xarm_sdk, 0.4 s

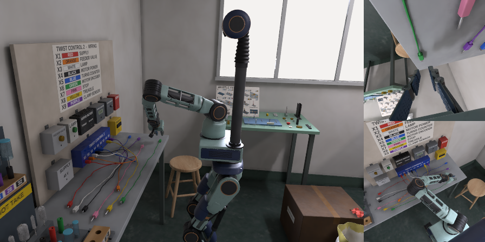R 407 -340 76, 2 -77 -64, 100 2 1, 27. Base. Camera 44 1430 744, 11 -95 -30, -99 -12 2
arm.set_servo_cartesian([407.0, -339.7, 76.5, 179.4, 50.1, 90.8])
arm.set_gripper_position(166)
base.move(0.0, 0.0, 0.0)

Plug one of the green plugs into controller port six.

arm.set_servo_cartesian([406.6, -340.1, 67.5, 179.4, 50.1, 87.8])
base.move(0.2, 0.0, 0.0)
